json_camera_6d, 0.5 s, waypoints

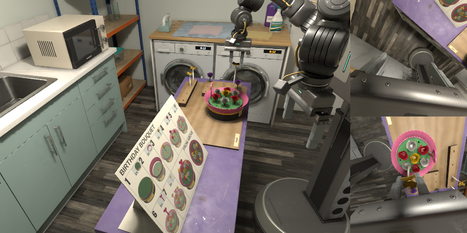R 280 -239 1163, 3 82 57, -96 -13 24, 33. L 308 29 627, 4 82 57, -11 -56 82, 110. Camera 739, -4 -82 -57
{"right": {"position": [0.280, -0.239, 1.163], "rotation": [-0.276, 0.553, -0.786, -0.961, -0.134, 0.244], "gripper": 0.033}, "left": {"position": [0.308, 0.029, 0.627], "rotation": [-0.994, 0.093, -0.065, -0.106, -0.560, 0.822], "gripper": 0.110}}

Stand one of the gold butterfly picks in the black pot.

{"right": {"position": [0.313, -0.181, 1.175], "rotation": [-0.275, 0.555, -0.785, -0.960, -0.122, 0.250], "gripper": 0.028}, "left": {"position": [0.308, 0.028, 0.627], "rotation": [-0.994, 0.093, -0.065, -0.106, -0.560, 0.822], "gripper": 0.110}}
